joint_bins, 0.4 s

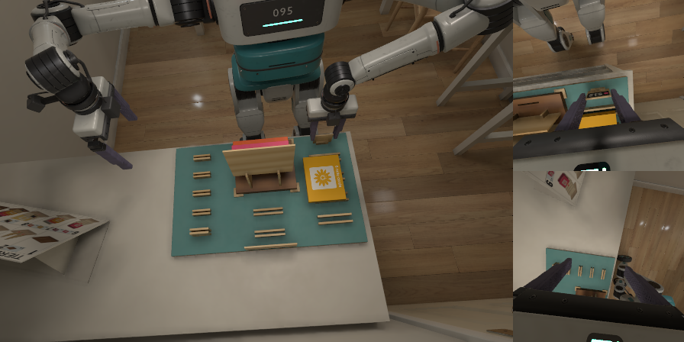R joints 132 78 -107 104 -75 111 -60, 373 -429 263, 0 0 -100, -100 6 0, 128. L joints 112 29 -121 126 -87 62 -92, 336 104 64, 3 -1 -100, 6 100 -1, 61. Torso joints 376. Base. Camera 761 -97 888, -38 -3 -93, 12 99 -8

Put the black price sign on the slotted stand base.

128 128 128 128 128 128 128 255 132 130 132 129 134 131 126 98 128 128 128 128
